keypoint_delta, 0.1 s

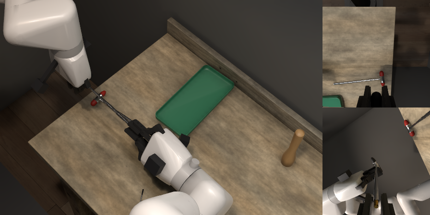R -62 1127 618, -70 -3 71, -38 86 -35, 13. L -215 1104 743, 0 100 0, -70 0 71, 15. Camera 2136, 0 85 52, 100 0 0

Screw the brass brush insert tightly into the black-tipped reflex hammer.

R500500500500499500500500500 L500500500510499489490499510
